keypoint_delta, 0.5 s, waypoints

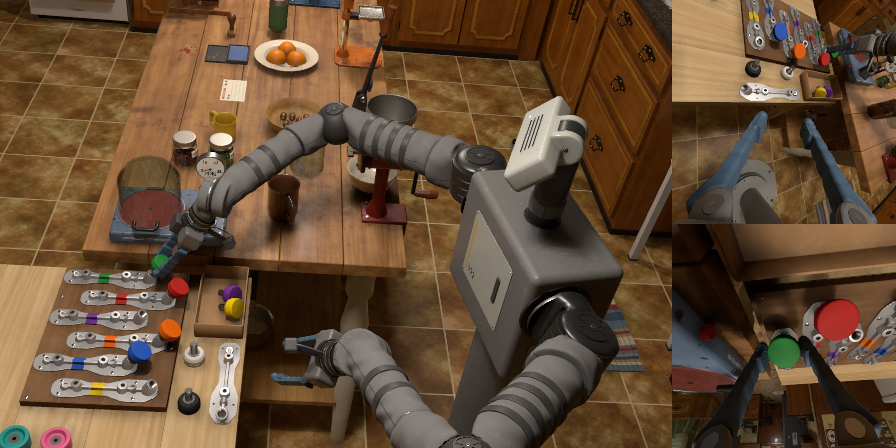R -298 1323 1370, -52 85 0, 7 5 -100, 46. L 10 1224 1010, -52 70 48, 27 -40 87, 53. Camera 1346, 6 65 76, 100 -9 0

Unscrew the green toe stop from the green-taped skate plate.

R505502494451466463531523563 L500500500
